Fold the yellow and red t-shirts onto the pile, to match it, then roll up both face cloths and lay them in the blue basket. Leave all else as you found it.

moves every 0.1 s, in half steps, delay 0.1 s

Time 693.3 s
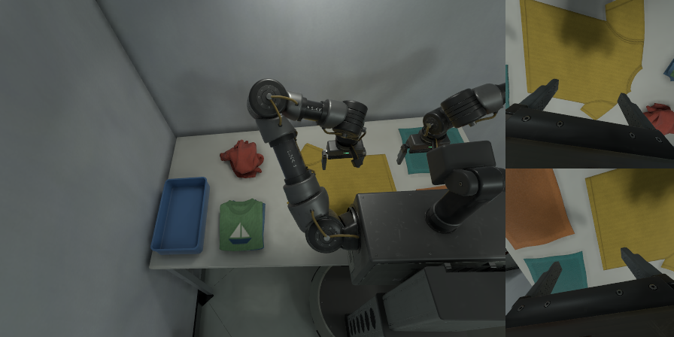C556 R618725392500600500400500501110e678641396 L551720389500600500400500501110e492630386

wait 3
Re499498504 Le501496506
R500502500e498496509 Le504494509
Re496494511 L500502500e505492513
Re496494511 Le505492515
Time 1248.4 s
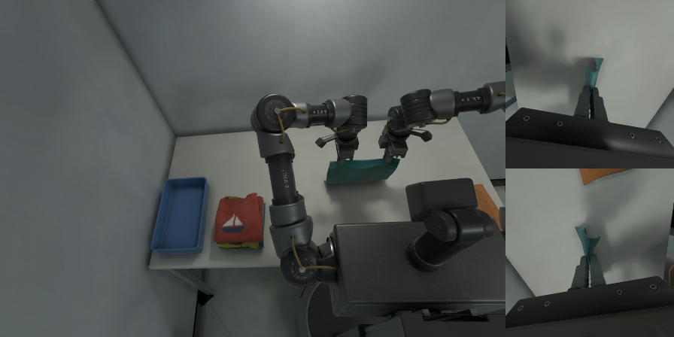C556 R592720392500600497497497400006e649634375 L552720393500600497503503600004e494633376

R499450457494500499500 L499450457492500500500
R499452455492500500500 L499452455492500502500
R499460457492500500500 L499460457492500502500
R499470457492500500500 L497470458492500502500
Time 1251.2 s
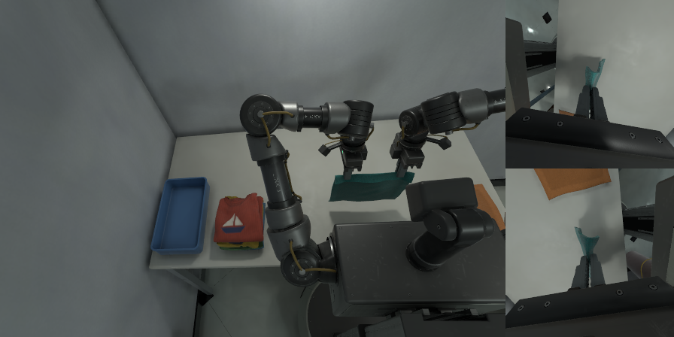C556 R591704367500599483497483402005e654624366 L551705368500598483503517598004e488626369

hold
hold
hold
hold
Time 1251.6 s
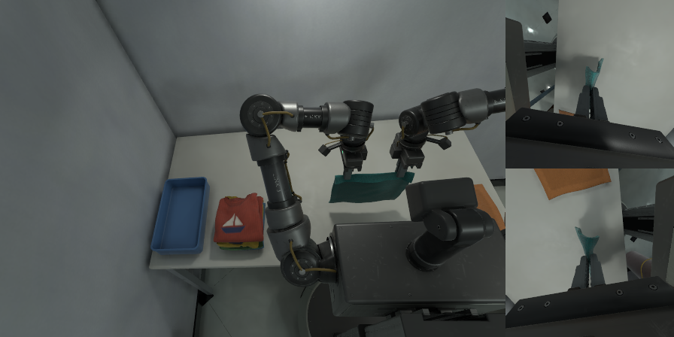C556 R591704367500599483497483402005e654624366 L551705368500598483503517598004e488626369

hold
hold
hold
hold
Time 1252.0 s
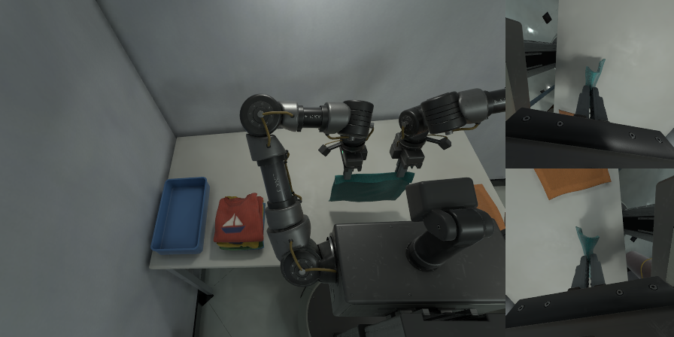C556 R591704367500599483497483402005e654624366 L551705368500598483503517598004e488626369

hold
hold
hold
hold
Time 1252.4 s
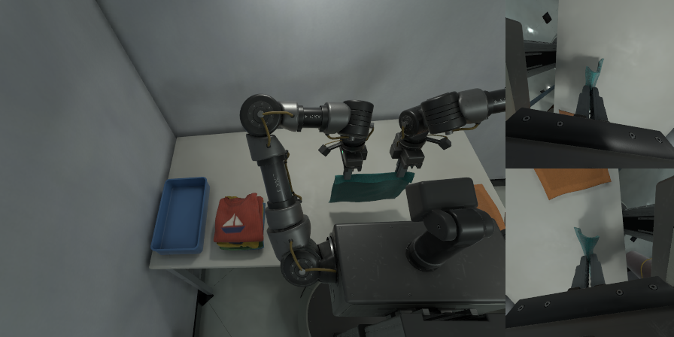C556 R591704367500599483497483402005e654624366 L551705368500598483503517598004e488626369

hold
hold
hold
hold
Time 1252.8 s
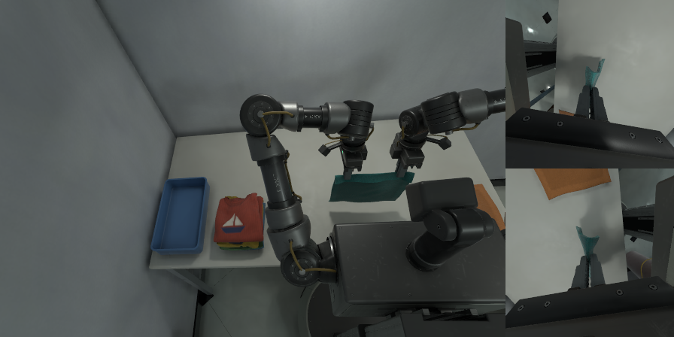C556 R591704367500599483497483402005e654624366 L551705368500598483503517598004e488626369

hold
hold
hold
hold
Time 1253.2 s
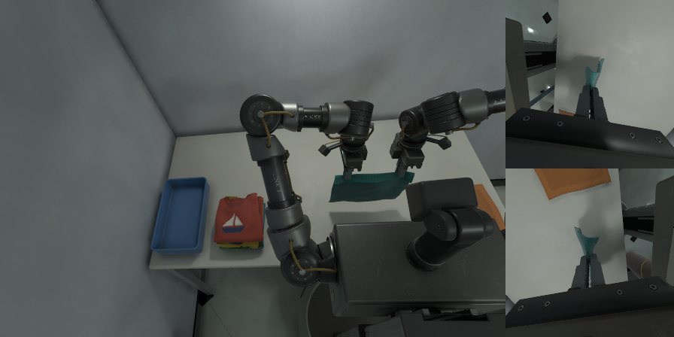C556 R591704367500599483497483402005e654624366 L551705368500598483503517598004e488626369

R500510500496500501500 L500510500496500501500
R500522500492498502500 L502522502492500502500e508512511
R501530506488498502500 L501530506490500502500
R500532510488500501500 L500532510490500502500
R501532516 L501532514
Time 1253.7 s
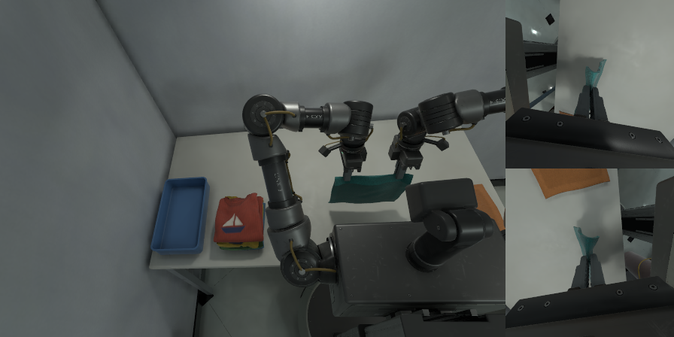C556 R591708368499598479498479402005e654627369 L551708369499598479503521598004e490628371

R500532520 L500532520496500501500
R500534531 L500532529
R502534538 L502534538
R503536544 L501536545
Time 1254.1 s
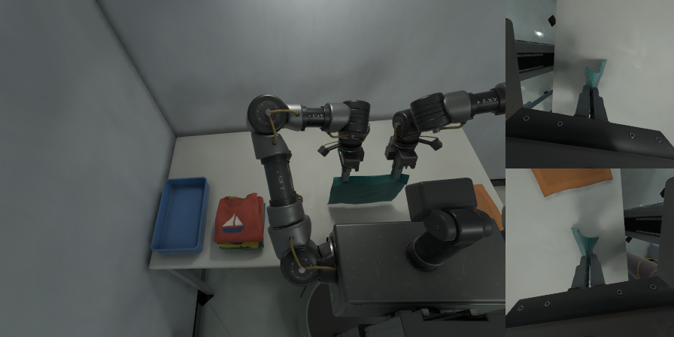C556 R591714372499597475497475403005e652632373 L551714373499597476503524597004e491633375

R501536545 L501538545
R501536543 L501536543502500500500
R501536543502500502500 L501536543
R503538544504500501500e486518513 L501536545
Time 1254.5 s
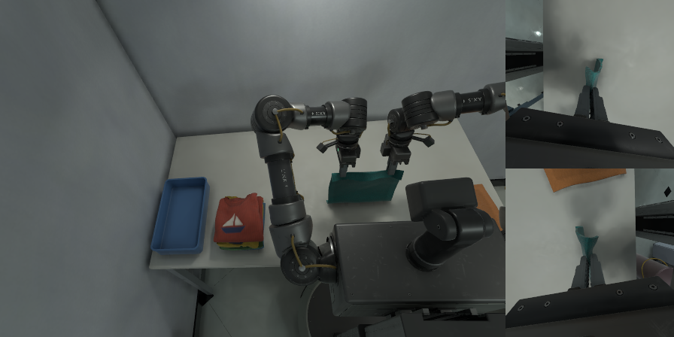C556 R592722381499597475497475403005e650637376 L552722382499597476503524597004e494637378

R502538547 L501538545502500500500
R502538547504500499500 L502540547504500499500
R502538547 L502538547e521518512
R502536547504500499500 L502536547502500502500
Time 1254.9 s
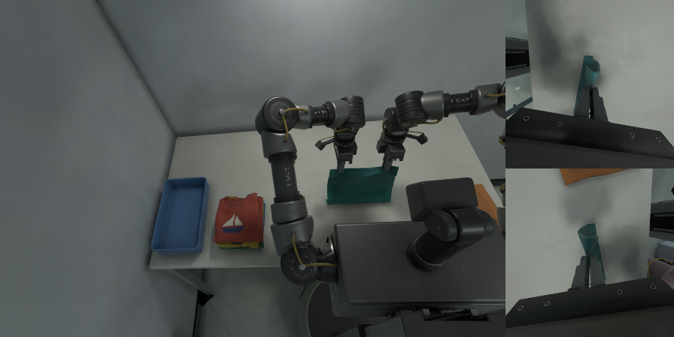C556 R592729390499597477498477403005e647641379 L552729391499597477503523597004e497642381

R502536547 L502536547504500501500
R501534545506500501500 L503536544506500501500
R501534545508500500500 L501534545506500499500
R501534545508500500500 L501532545508500498500
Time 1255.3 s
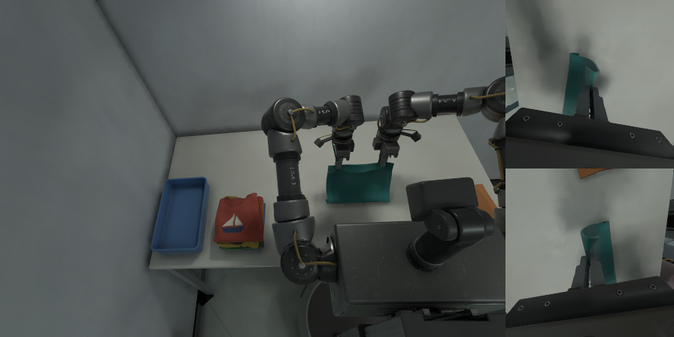C556 R592737399499598479497479402005e644646382 L552737400498598480503520598004e502646384

R501534545508500498500 L501532543508500500500
R501532543508500498500 L501532543508500500500
R501530543508500500500 L501532543508500500500
R502530538508500500500 L500530539508500498500
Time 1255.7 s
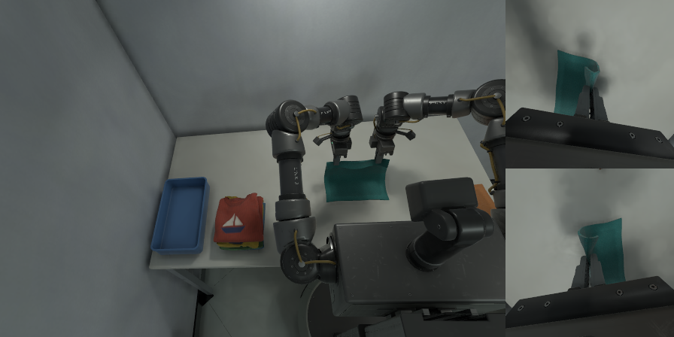C556 R593743408500599484497484401005e640650384 L552743409499599484503516599004e505651386

R502530536510500500500 L502528536510500500500
R502528536516500501500 L502528536516500499500
R500528537523500501500e507510503 L502530536522500497500
R501528535527500501500e508504500 L501528535526500497500
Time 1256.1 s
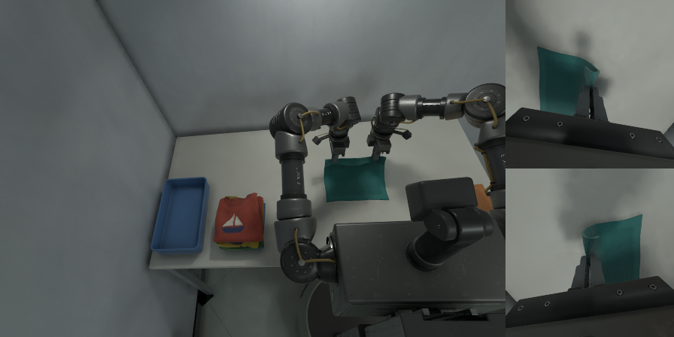C556 R593749415499600491498491400005e639655386 L553749417499600491503509600004e507655387

R501526533529500500500 L501528533528500498500
R502524528529500500500 L502522528530500496500
R501520522529500502500 L503520522530500496500e484504501
R501518514529500502500 L501516514530500496500e484500499
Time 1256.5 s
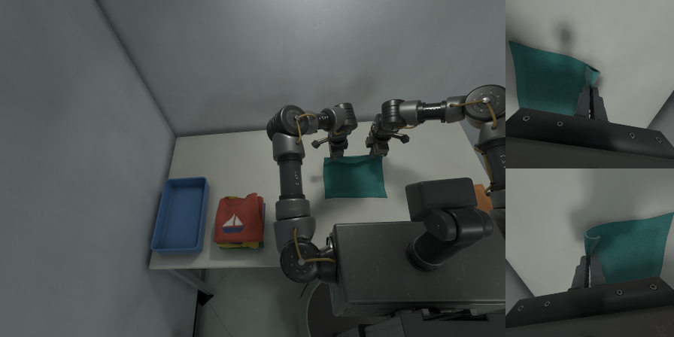C556 R593755422499600510498510401005e640656386 L553755423501600509503491600004e504658388

R501514506533500501500 L500514508534500497500
R500512502533498503500 L498512502536500495500
R500508500535498503500 L498510500536502495500
R500508500533498503500 L500508500534502495500
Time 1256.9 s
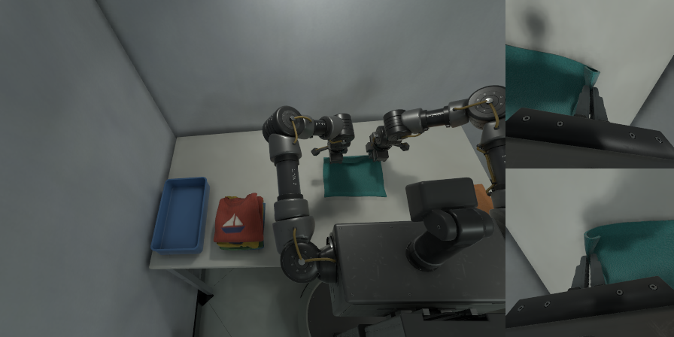C556 R593758424498595531498531405005e643657386 L553758425504595531503469595004e501659388

R500506498535498503500 L500506498534502497500
R500506498535498501500 L500506498534502497500
R499504496535498501500 L499504496536502496500
R499506496535498501500e484534510 L499504496536500496500
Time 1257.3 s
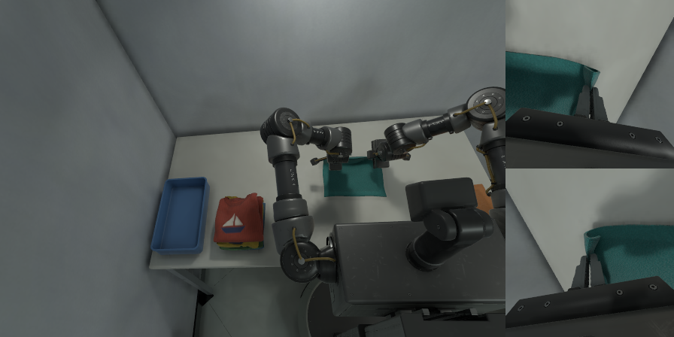C556 R593759424495585552498552415005e643659387 L553759425507585551503448586004e500661389

R501504494535500501500 L499504494536500496500e520538510
R503504493537500500500e470552512 L501504494536502498500
R501502494535498501500e463550510 L501502494534502497500
R497502495523498501500 L499500496524502497500
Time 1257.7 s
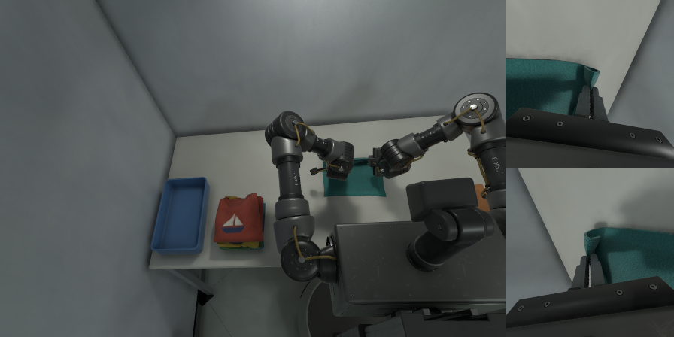C556 R593760423494570571498571430005e638666389 L553760424509571570502429571004e504667390

L502500498
R500498500
hold
hold
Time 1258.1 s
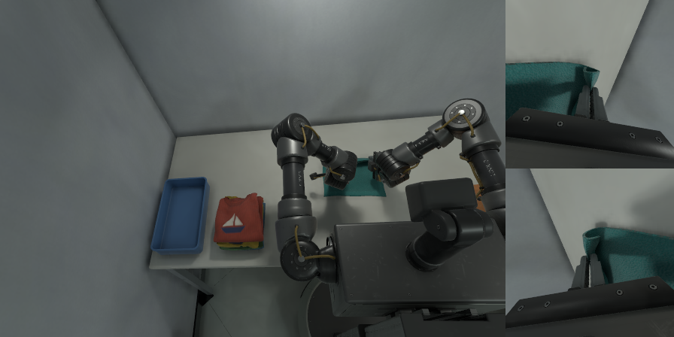C556 R593760422493563577498578437005e634671390 L553760423511563577501423563004e508670391

hold
R500504500 L500504500502500502500
R500508498 L498508500
R502512498 L498510500
R501512496 L498510498
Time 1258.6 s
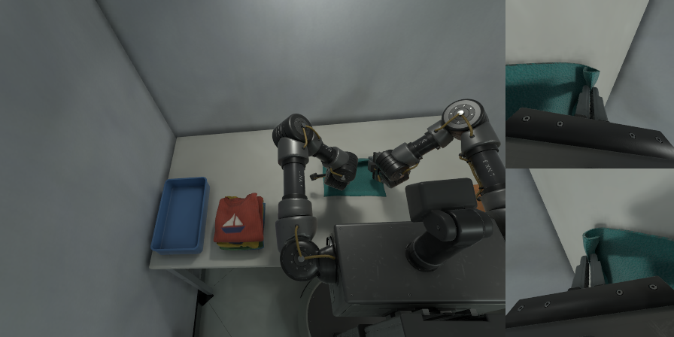C556 R593761422493563577498578437005e634671390 L553761423510563577502422563004e509671391

R501510496502500500500 L499510496502500500500
R499508494 L501510494
R500508492504500499500 L500508492504500499500
R500508490 L500508490
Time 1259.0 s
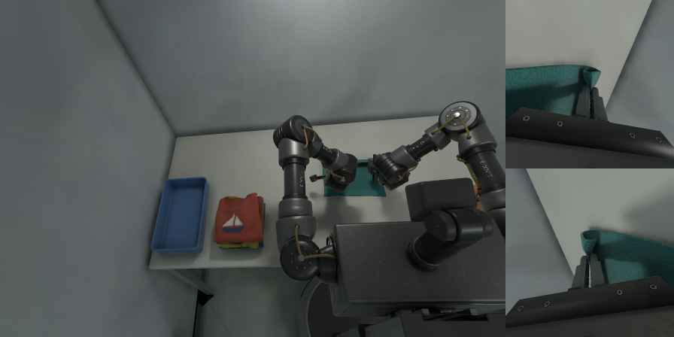C556 R593763421493562578498578437005e633674390 L553763422511562578502422562004e509673391

R499508488 L500506490
R500504490 L498506490
R499504488 L499504488
R500504490e479498498 L499504488
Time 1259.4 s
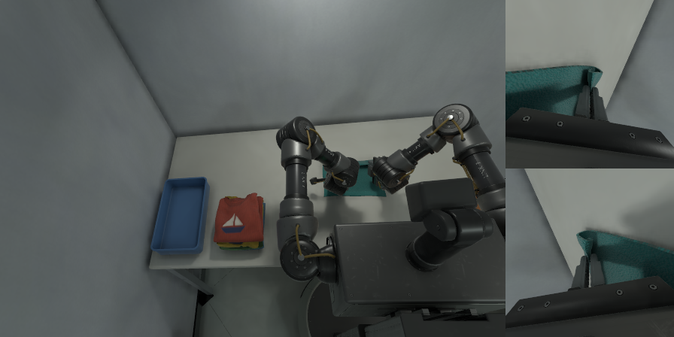C556 R593765419493561579499579438005e630675390 L553765420511561578502421561004e512675391

R500502492e479496498
hold
hold
hold
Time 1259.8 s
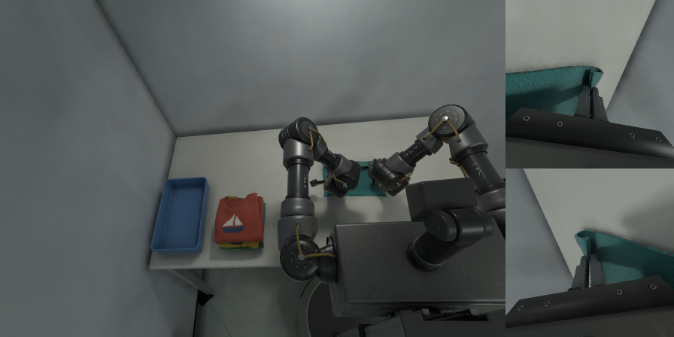C556 R593765417494561579498579438005e627675390 L553765419511561578502421561004e513675391

hold
R500500498e489492498 L499498496
R499500496500500500503e483492497 L499498494500502502510
Re485490497 L499498496500502502505
R500498500498502500508 L500496500498500500510
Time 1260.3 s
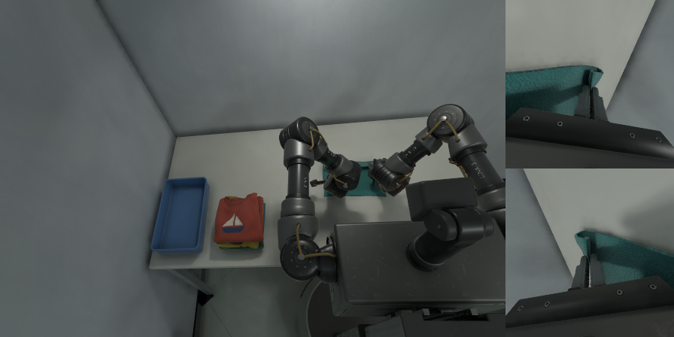C556 R593765417494561579499579438005e625674389 L553765418511561578502421561004e514675391

R501494504 L501494504
R501492506498500500507 L501494506498500500507
R501492504 L501494506
R500494500498500500500 L500492502
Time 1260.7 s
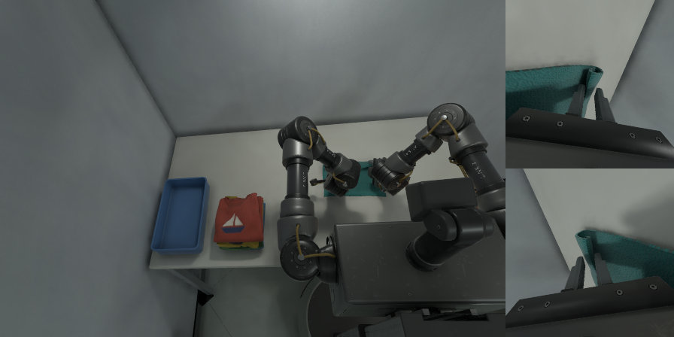C556 R593764418494562578498578438020e625672389 L553764419511562578502422562020e513674391

R497496486496500501500 L498494488498500498500
R499494476494500499500 L497494474494500499500
R499492478487500499500 L497492476486500501500
R501486487482502500504 L499486486480498502504
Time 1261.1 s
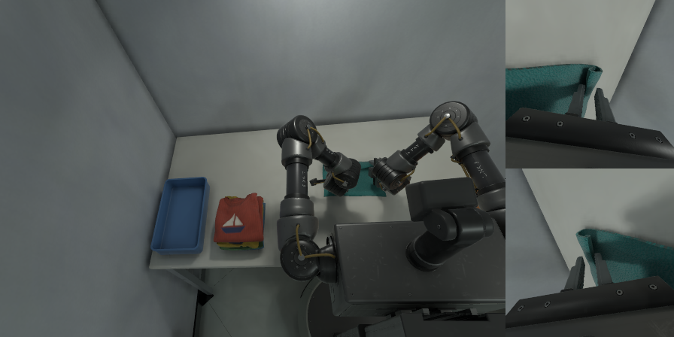C556 R593763416494564576498577436020e626671389 L552763417511564576502423564020e512673391

R501482496476502501500 L501484496476498503500
R499482496473500499500 L502482498474500501500
R500484498469500498500 L500484500470500502500
R500490500467502499500 L498488500468498503500
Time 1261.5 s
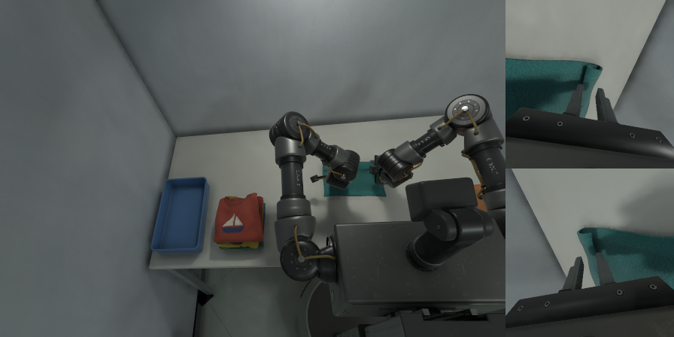C556 R593760414495575566498566425024e635665389 L552760415509575566503434575024e505667390

R499492506465502499500 L501492504466498505500
R502494508465502497503 L502494508464498505503e480480494
R501494512463502498500 L502494512464500505500e487482495
R499494513465502497500 L501494514464498504500
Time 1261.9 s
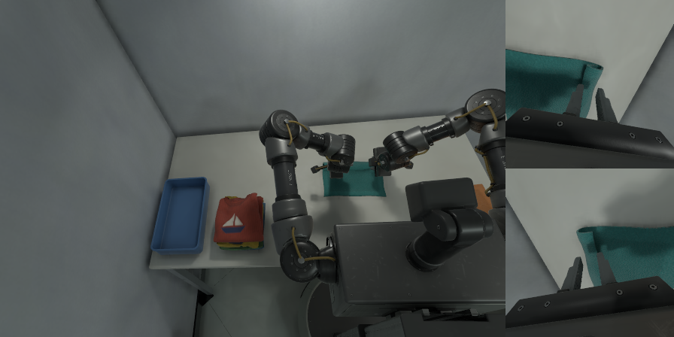C556 R593759414496586550498550413027e644661387 L552759415507586550503450586024e498663389

R501496514465502497500 L499496513464498504500
R501498514465502499500 L501498512464498504500
R501502514465500499500e490504502 L501502512464500505500
R501504512465500499500e478504503 L501504512466500505500
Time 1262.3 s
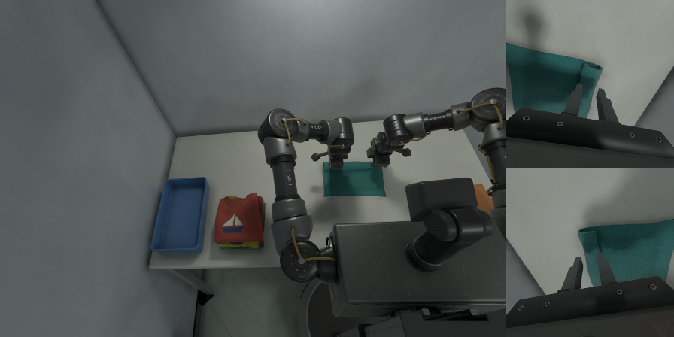C556 R593758417499597525497525403027e646661387 L552757418504597524503475597027e498662389

R501506512467500499500 L501506512466500503500
R501506512467500499500 L499508513466498503500
R501508512465500497500 L499508515466500503500
R501510512469500498500 L502510512470500504500
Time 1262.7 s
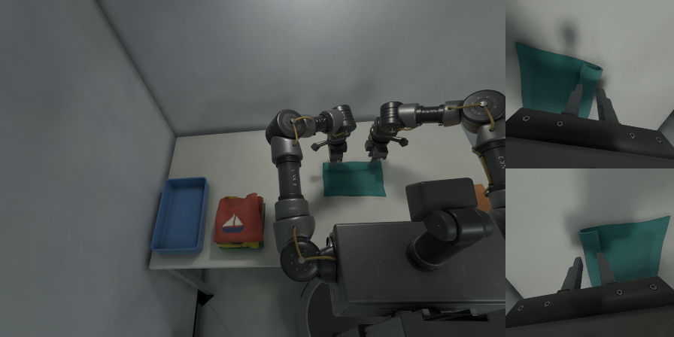C556 R593759420499600501497501400027e640663388 L552759421501600500504500600027e504664390

R500506508480500500500 L502506508480500502500
hold
hold
hold
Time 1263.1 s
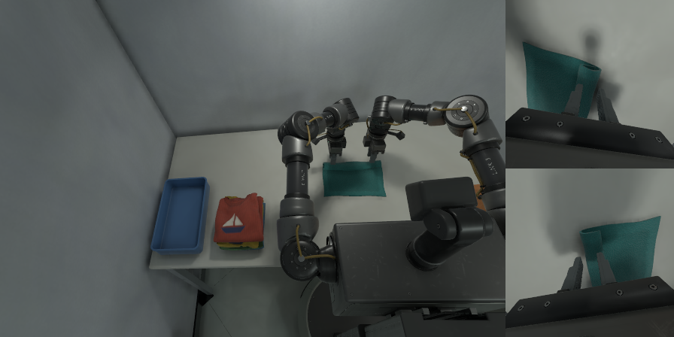C556 R593760422500599486497486401027e633667389 L553760423500599486504514599027e513668390

hold
R500510500498502498503 L500510502498500500503
R500518498496502499505 L503520504496500501505
R497524496 L502526502496498501500
